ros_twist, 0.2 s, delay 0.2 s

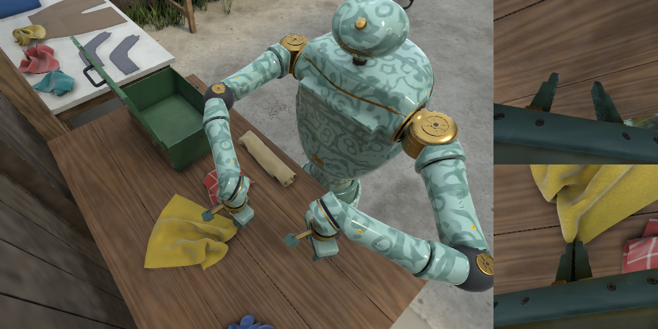R 543 11 55, 0 0 -100, 9 -100 0, 2. L 440 227 118, -1 0 -100, -50 -86 0, 50. Base. Camera 737 328 863, -36 -47 -81, -78 62 -2

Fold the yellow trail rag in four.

right_twist: {linear: {x: -0.020, y: 0.092, z: 0.006}, angular: {x: -0.01, y: -0.03, z: -0.03}}
right_gripper: {position: 0.000}
left_twist: {linear: {x: 0.071, y: 0.082, z: -0.003}, angular: {x: -0.01, y: 0.01, z: -0.67}}
left_gripper: {position: 0.050}
cmd_vel: {linear: {x: 0.000, y: 0.000}, angular: {z: 0.00}}
